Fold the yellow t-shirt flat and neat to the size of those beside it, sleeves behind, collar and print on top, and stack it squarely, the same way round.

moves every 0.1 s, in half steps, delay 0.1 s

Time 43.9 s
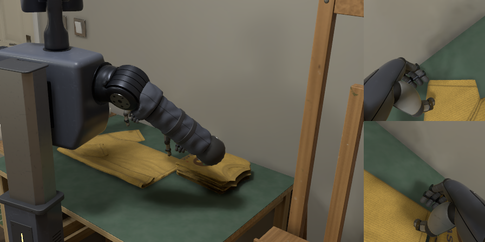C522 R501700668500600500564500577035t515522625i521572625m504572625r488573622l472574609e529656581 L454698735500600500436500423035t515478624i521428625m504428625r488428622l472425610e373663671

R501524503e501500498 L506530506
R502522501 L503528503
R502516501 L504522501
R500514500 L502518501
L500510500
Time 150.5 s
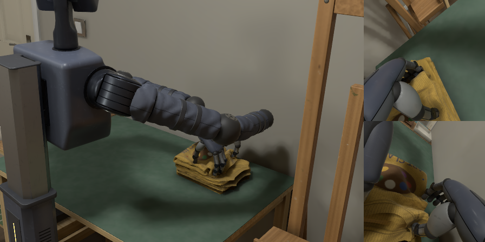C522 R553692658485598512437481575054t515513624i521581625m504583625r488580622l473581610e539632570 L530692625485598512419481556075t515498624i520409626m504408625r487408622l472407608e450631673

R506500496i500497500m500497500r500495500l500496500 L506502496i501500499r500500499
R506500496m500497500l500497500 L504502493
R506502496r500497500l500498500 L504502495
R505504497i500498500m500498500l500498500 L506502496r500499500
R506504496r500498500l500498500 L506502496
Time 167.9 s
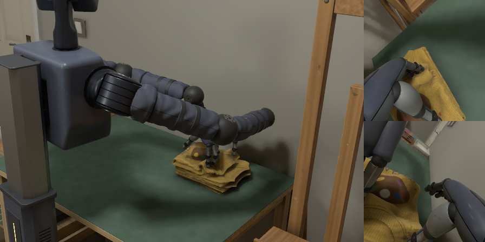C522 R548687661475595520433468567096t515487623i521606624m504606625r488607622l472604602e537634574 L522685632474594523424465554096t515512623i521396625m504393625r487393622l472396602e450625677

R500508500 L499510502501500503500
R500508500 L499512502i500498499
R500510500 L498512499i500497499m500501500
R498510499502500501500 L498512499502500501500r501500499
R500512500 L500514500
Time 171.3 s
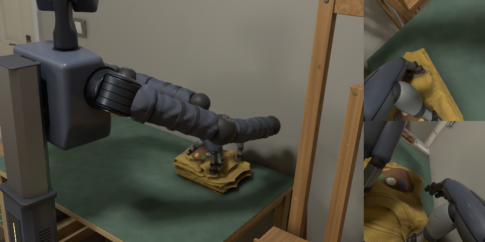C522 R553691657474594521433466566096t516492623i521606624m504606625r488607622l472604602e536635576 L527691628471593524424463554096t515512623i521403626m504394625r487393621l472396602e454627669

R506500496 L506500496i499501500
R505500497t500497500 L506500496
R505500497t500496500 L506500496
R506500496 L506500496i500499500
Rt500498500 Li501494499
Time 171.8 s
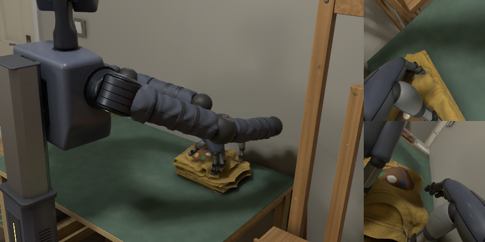C522 R555691656474594521433466566096t515489623i521606624m504606625r488607622l472604602e536635576 L528690627471593524424463554096t515512623i520404626m504394626r487393621l472396602e455627667

Li501491498
R500500500
Li500496499
hold
Li500499500
Lm500499499
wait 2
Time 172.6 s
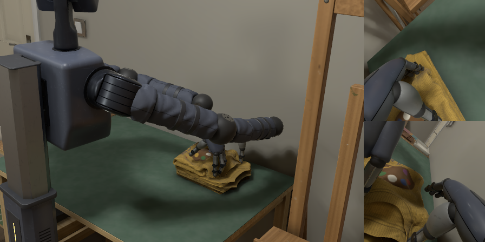C522 R555691656474594521433466566096t515488623i521606624m504606625r488607622l472604602e536634576 L528690627471593524424463554096t515512623i521396625m504394625r487393621l472396602e455627666

hold
hold
hold
Lm500500501
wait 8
Lm500499499
hold
hold
hold
hold
hold
hold
hold
Lm500499501
hold
hold
hold
hold
hold
hold
Lm501500499
R500498500t500511501i500490501m500493500r500493500l500495503 L500498500498500499500t500494501i500507500m500507499r500508500l500505503
R498492499498500499500t500517501i500485501m500487500r500488500l500491505 L500492500497500497500t500489502i500512501m500512500r500513500l500509505
R498484499497500497500i500486501m500487501r500488500l500491505 L500488500497500497500t500487501i500513500m500512500r500513500l500509504
R499482497497500495500t500513500i500488500m500488500r500489500l500490504 L499484502497500497500t500488500i500512500m500512500r500513500l501509504
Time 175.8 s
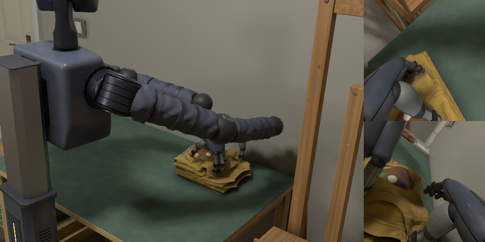C522 R555690656474594520433467567080t515501624i521594625m504597625r488597622l472598606e537634575 L528689627473593523424464554086t515504625i521405626m504402625r487403621l472403606e455626668

R499484497t500512500i500488500m500488500r500488500l500489503 L499484502497500497500t500490500i500512500m500512500r500513500l501508503e498488514
R498486499497498497500t500507500i500490500m500488500r500488500l500489501 L500486500497500497500t499489500i500512500m500512500r500513500l500514502
R498488499497498497500t500506500i500495500m500495500r500495500l500499499 L500490500497500495500t500488500i500510500m500512500r500511500l500513501
R499490497497500497500i500498500m500495500r500495500l500502498 L499492502497500495500t500490500i500505500m500505500r500505500
R499492497497500495500t500506500i500497500m500499500r500493500l500495499 L501492503497500497500t500498500i500503500m500505500r500503500l500501499
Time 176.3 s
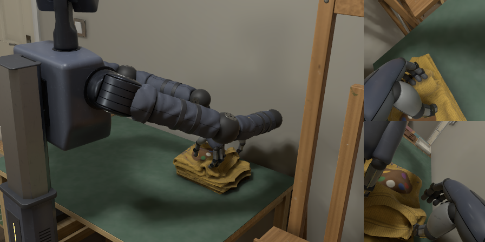C522 R555686655478596518431472567052t515514624i521580625m504581625r488582622l473585609e539632572 L529686627477595520423469555048t515485625i521423625m504421625r487423621l473422610e454625671

R499494497497498495500t499500500i500499500m500498500r500498500l500498500 L502494501495500496500t500498500l500500499
R497496497496498494500t500499500m500499500r500499500l500498500 L500498500494500494500t500496499i500504499r500506500l500505500
R497498497494498494500r500501500 L500498500494500492500t500499500i500501500r500501500l500501500
R499498497494498494500 L502498501494500492500t500499500i500499500r500499500l500499500
R499498497496500494500 L503500499492500493500
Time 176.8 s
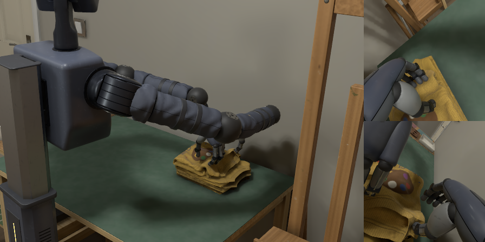C522 R555685655483598513429479567049t515514624i521578626m504579625r488579622l473581609e539630571 L529685627482597515421477557043t515482625i521425625m504424625r487425621l473423609e451626674

R499498496496500492500 L503500497492500493500
R500498494494498492500e506486494 L503498497494500492500
R497498495494498494500 L503498497494500492500
R497498495494498494500 L504500499494500492500
R497500495494498494500 L504500499494500494500
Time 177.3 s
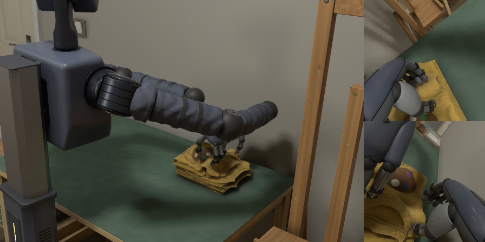C522 R554685653490599508427487567050t515514624i521578626m504579625r488579622l473581609e541628569 L531685626490599509420486558043t515482625i521424625m504424625r487424621l473422609e449629677

R499498497496500494500 L503500499492500493500
R499498497496500492500 L503500499492500491500
R499498497494498492500 L502500501494500492500
R498500499496498494500 L500500500494500494500
R498502499497500497500 L500502500496500494500
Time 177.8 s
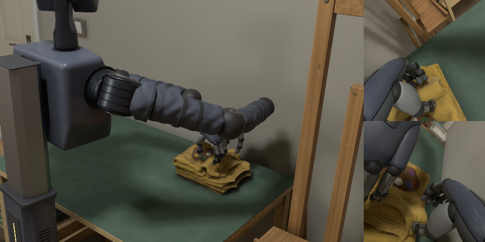C522 R554685652496600504426495567050t515514624i521578626m504579625r488579622l473581609e541626568 L532685626496600503419495558043t515482625i521424625m504424625r487424621l473422609e446632679

R496506499497500497500 L499506502
R496510499 L497510501
R496512501 L497514503498498499500
R496516501 L497516503
R497516503 L497516503
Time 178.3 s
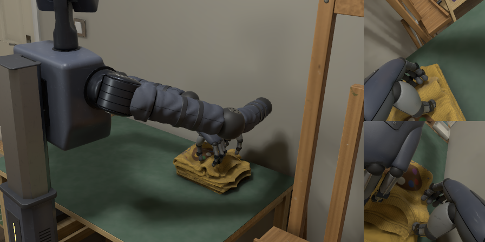C522 R554687652498600502426497567050t515514624i521578626m504579625r488579622l473581609e541627569 L531687626498600501418498558043t515482625i521424625m504424625r487424621l473422609e444634680

R497516503498500499500 L497516501
R497514501 L497514501501502498500
R498514499 L497514501
R500512500 L497514503500500500500
R499512502 L497512503
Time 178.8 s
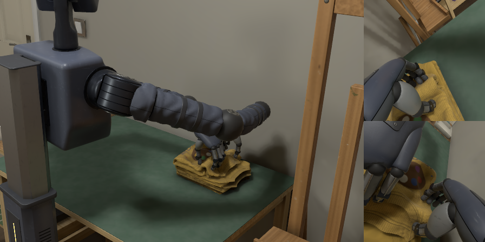C522 R553692652498600501426498567050t515514624i521578626m504579625r488579622l473581609e540629570 L531692627499600501419498558043t515482625i521424625m504424625r487424621l473422609e443636679

R497512501 L497512503
R497512501 L497514503
R499510502 L497512501
R500506500
Rt500501500i500501500
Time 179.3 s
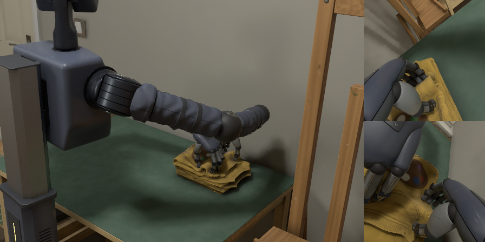C522 R553694653498600501425498567049t515514624i521578625m504579625r488579622l473581609e539630571 L530695627499600501419498558043t515482625i521424625m504424625r487424621l473422609e442638679

Rt499501500
hold
L499502502r500500501
Lt500501500
hold
hold
L500502500
hold
hold
Lr501500499
hold
Rt500500501 Li501500501
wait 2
Lr499500500
hold
Li499500499
Rt500500499m501499499 Lr500500501
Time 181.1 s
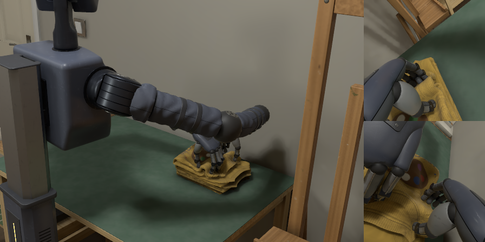C522 R553694652498600501425498567049t515515625i521579625m504578625r488579622l473581609e540630571 L530695627499600501419498558043t515482624i521424625m504424625r487424622l473422609e442638679

hold
Lt500500499
hold
Ri499500500m499500501r500499500l500499500 Lm500501500r500501500l500502500
Rt500505500i500495500m499496501r500495500l500494500 Lt500496500i500504500m500505500r500506500l500506500
R500502500 L503502499t500496501
R503502499i500495500m500495500r500495500l500494500 Li500504500m500505500r500506500l500506500
Rt500504500i500495500m500495500r500495500l500495500 L503500497t500497500i500504500m500505500r500506500l500505500
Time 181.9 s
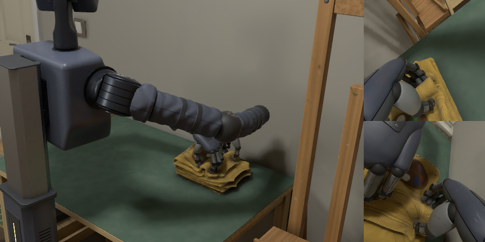C522 R553694652498600501425498567041t515519624i521574625m504575625r488574622l473575609e539630571 L530695627499600501419498558036t515479624i521428625m504429625r487429622l472428609e443638679

R503500497t500504500i500495500m500495500r500495500l500495500 Lt500496500i500504500m500505500r500506500l500505500
R503500497t500504500i500495500m500495500r500495500l500495500 L501500498t500495500i500504500m500505500r500506499l500505500
Rt500504500i500494500m500495500r500495500l500495500 L503500499i500504500m500505500r500506499l500505500
R503500499t500504500i500494500m500495500r500495500l500495500 L503500497t500495500i500504500m500505500r500506500l500505500
R503500497t500505500i500494500m500494500r500495500l500495500 L503500497t500494500i500505500m500506500r500505500l500505500
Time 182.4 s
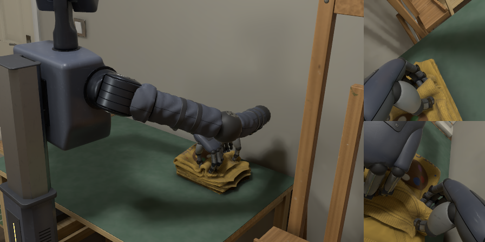C522 R554694652498600501425498567029t516523624i521567626m504568626r488566622l472567609e540630570 L531695627499600501419498558026t515475625i521434625m504436626r487437622l472436609e443638678

R503500497t499505500i500493500m500494500r500495500l500495500 Li500505500m500506500r500505500l500505500
R503502499t499505500i500493500m500494500r500494500l500495500 L503502499t501493500i500505500m500506500r500506499l500505500
R503502499t499506499i500493499m500494499r500494500l500495500 L503502499t501492499i500506500m500507499r500506500l500505500
R503500499t500506500i500492499m500493499r500494500l500495500 Lt501491499i500506500m500507499r500506500l500505500
R503500497t500506499i500492499m500493499r500494500l500495500 L501500498t501497499i500507500m500508499r500506500l500505500
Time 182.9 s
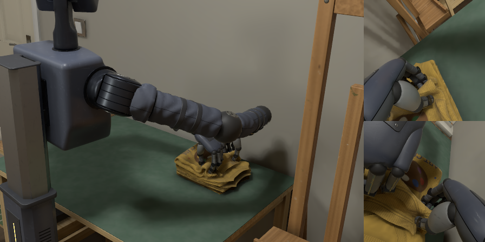C522 R554694651498600501425498567017t515528625i521559626m504560626r488557622l472559609e540630570 L532695626499600501419498558017t514472625i521439626m504442627r487443623l472444609e444638677

R503500497t500507499r500494500l500495500 L503500497i500508499m500508499r500507499l501505500
R503502497t500503499i500492499m500493499r500494500l500495500 Li500509499m500508498r501508499l501505500
R503502499i500496499m500493499r500494499l500495500 L501502498t501494499i500509499m500509498
Rm500493499r500495499l501495500 Li500508498l500503500
Rm501493499l501496500 Lt501490498i500505498m500503498
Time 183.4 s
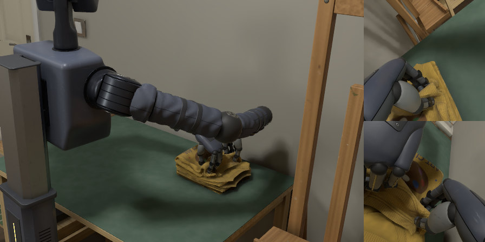C522 R555694651498600501425498567014t516526625i522556626m503554627r487548622l472551609e540630570 L532695626499600501419498558014t514477626i521447626m503449627r487450623l472451609e444638677

Rm501492499 Lt503471492i499513495m501508495r500503499
Rt500516496i499491497m501495497 Lt505456483i498521491m502512493
Rt502533489i498482493m501491494 Lt507449475i497526487m502515492
Rt505546478i497475488m501487491 L500500500i497526486r502508496
Rt505547476i497474487m501486492 Li498526486m499516491
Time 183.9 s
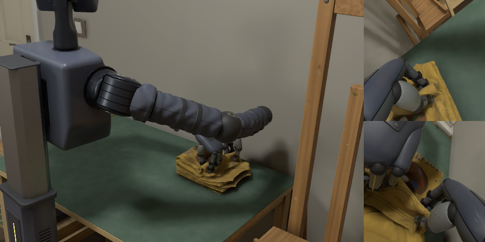C522 R555694651498600501425498567009t516529625i521554626m505553626r487548622l473549609e540630570 L532695625499600501419498558009t514472625i521448626m504448627r487450623l472451609e444638677

Rm500485492 Lt507451475i497527486m501517491
Rt506546476i497473487 Lm502517491
Rm502484492 Lt508451474
Lt507450474i497528485
Rt505546475i497472486m498483491
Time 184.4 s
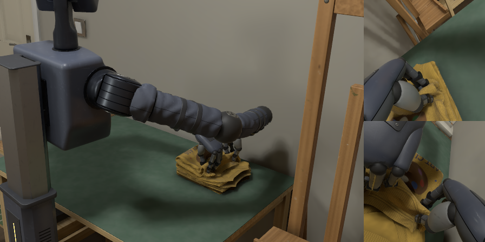C522 R555694651498600501425498567008t516531625i521553626m507553627r487548622l473549609e540630570 L532695626499600501419498558008t514471625i521448626m505448627r487451622l472451609e444638677

R500498500t505547475 L500500500
R500494500m500482491 L500494500
R502490501501500498500i497471485 L500490500i497528485
R502488501t506548475m503482491 L500488500
R500488500 L500488500
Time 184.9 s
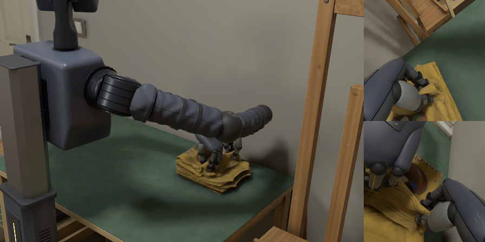C522 R555693651498600501425498567007t515530625i521553626m504552627r487548622l473549609e540629569 L532693625499600501419498558008t514471625i521448626m505448627r488451622l472451609e445637677

R500488500e505488497 L500488500
R500486500i497471485 L500488500
R500486500t506549474 L500488500e500488506
R500488500 L498488499
R500488500 L498488499
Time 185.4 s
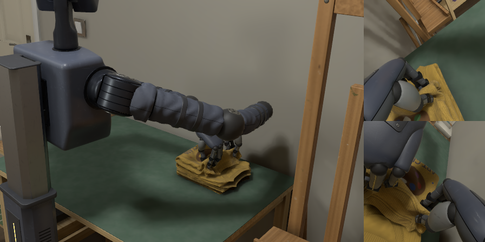C522 R555689651498600501425498567007t515530625i521553626m503552627r487548622l473549609e541627568 L532689625499600501419498558008t514471625i521448626m505448627r488452622l472451609e445635678

R500488500 L499486502
R500486500 L499486502
R500488500 L500490500
hold
hold
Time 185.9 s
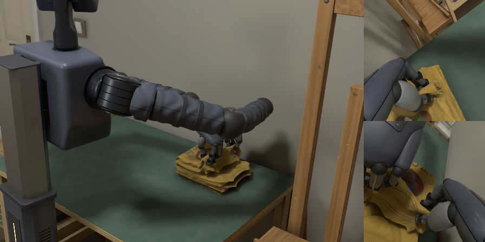C522 R555687651499600501425498567007t515530625i521553626m503552627r487548622l473549609e541626568 L532687626499600501419498558008t514471625i521448626m505448627r488452622l472451609e445633679

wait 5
R497494501 L497492501
R497486503 L495486503
R494480504 L494480504
R492476506498500499500 L494478506498500499500
R491474508 L492474506
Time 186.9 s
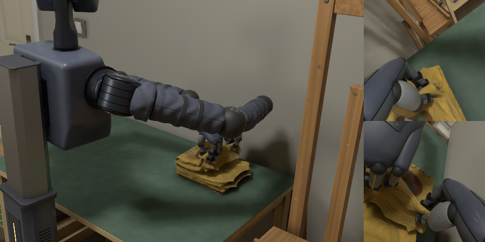C522 R554683651499600501425498567007t515530625i521553626m503552627r487548622l473549609e542625567 L531683626499600501419499558008t514471625i521448626m505448627r488452622l472451609e444632681

R491472510 L489472507
R488470511 L488472511
R485468512499500497500 L486470510499500497500
R485470512 L486470510
R485470514 L485472514
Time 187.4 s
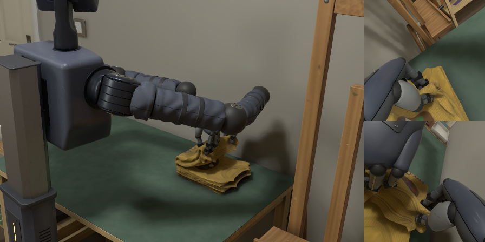C522 R551676654500600500425500567007t515530625i521553626m503552627r487548622l473549609e543621568 L529676629500600500419500558008t514471625i521448626m505448627r488452622l472451609e442629686

R482472515 L483472513
R480472515e503484509 L481474513
R480474515e503482509 L480476515
R480476516 L480476516
R480478516 L480478515
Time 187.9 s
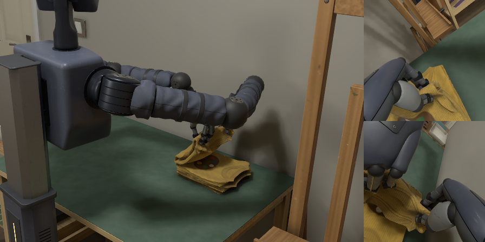C522 R546668659500600500425500567007t515530625i521553626m503552627r487548622l473549609e543618570 L523668633501600500419501558008t514471625i521448626m505448627r488452622l472451609e438626691

R480480516 L480482515
R480484515 L481484513
R483486513 L483486513e486488516
R485488512 L485488512
R489490509 L489492509
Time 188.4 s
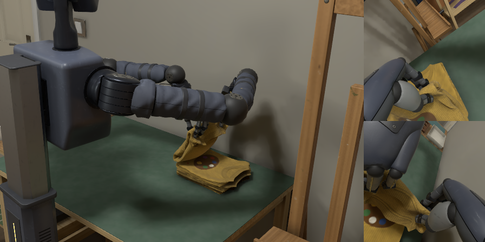C522 R541663662500600500425500567007t515530625i521553626m503552627r487548622l473549609e543616573 L519664636500600500419500558008t514471625i521448626m505448627r488452622l472451609e433624696

R494494504
L497498501
hold
hold
L500500500
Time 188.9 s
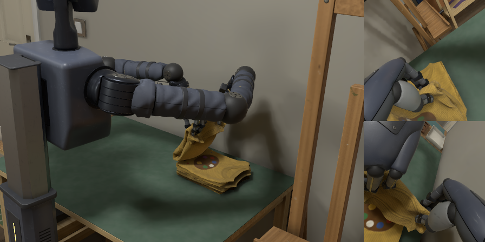C522 R540663663500600500425500567007t515530625i521553626m503552627r487548622l473549609e543616573 L518664637500600500419500559008t514471625i521448626m505448627r488452622l472451609e433624696

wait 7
R503502499498500499500 L503502497
R506506496497500497500 L506504494499498497500
R509508492497500497500 L507508492497498497500
R509510490497500497500 L509510490497500497500
R511512491496500494500 L511512491496500494500
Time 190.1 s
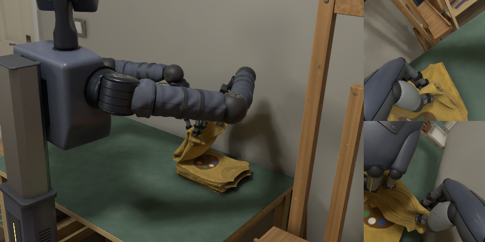C522 R542664662501600498425502567007t515530625i521552626m503552627r487548622l473549609e543616573 L519665636502600498418502558008t514471625i521448626m505448627r488452622l472451609e434625695

R512514489496500494500 L510514489496500494500
R512516489496500494500 L512516489496500494500
R514518490494500494500 L513516487496500494500
R514520490494500494500 L512518489496500494500
R512520489494500492500 L512520489496500494500
